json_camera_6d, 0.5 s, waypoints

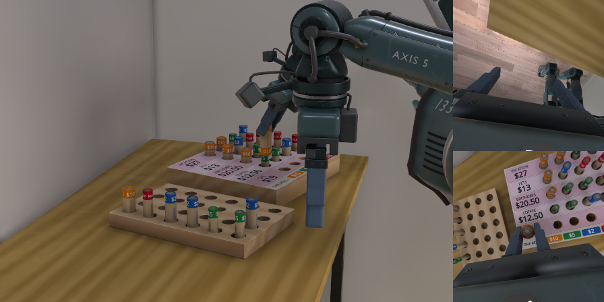R 87 -50 1654, -41 76 50, 56 -23 80, 24. L 110 59 927, 0 96 28, 13 -28 95, 110. Base. Camera 583, 0 -96 -28
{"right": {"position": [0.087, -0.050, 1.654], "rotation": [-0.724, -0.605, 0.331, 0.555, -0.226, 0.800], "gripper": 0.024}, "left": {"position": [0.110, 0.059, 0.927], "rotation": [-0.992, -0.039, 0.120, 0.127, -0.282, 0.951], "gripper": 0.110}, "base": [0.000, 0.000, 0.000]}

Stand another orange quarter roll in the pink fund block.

{"right": {"position": [0.133, -0.043, 1.730], "rotation": [-0.688, -0.618, 0.380, 0.615, -0.219, 0.758], "gripper": 0.000}, "left": {"position": [0.110, 0.059, 0.927], "rotation": [-0.992, -0.040, 0.121, 0.127, -0.281, 0.951], "gripper": 0.110}, "base": [0.000, 0.000, 0.000]}
